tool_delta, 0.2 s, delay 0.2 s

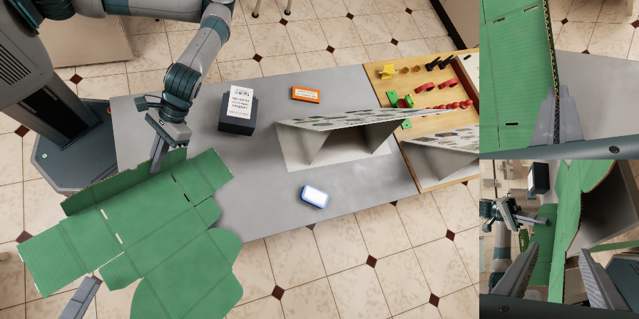R -238 611 -112, 29 37 88, -23 92 -31, 59. L -149 680 177, -33 73 -60, -66 27 70, 3. Base. Camera 769, 13 95 29, 99 -14 0

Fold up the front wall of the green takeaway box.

R546514577507498510481 L506505504501501499497 B500500500
